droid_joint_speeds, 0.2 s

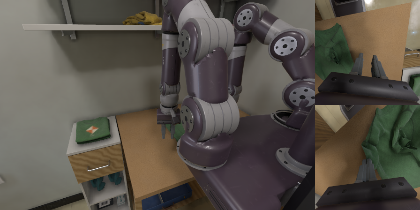R joints -16 33 15 138 1 -6 39, 285 -126 863, 0 0 -100, 41 91 0, 2. L joints -3 19 19 138 -1 4 -16, 291 179 911, 0 0 -100, 34 94 0, 27. Torso joints 724. Base. Camera -170 399 1322, 83 -31 -46, -35 -94 0

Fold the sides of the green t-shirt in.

[-0.26, -0.08, -0.04, -0.01, 0.27, 0.13, -0.59, 1.00, 0.00, 0.00, 0.00, 0.00, 0.00, 0.00, -0.01, 0.72, 0.000, 0.000, 0.000, 0.00]
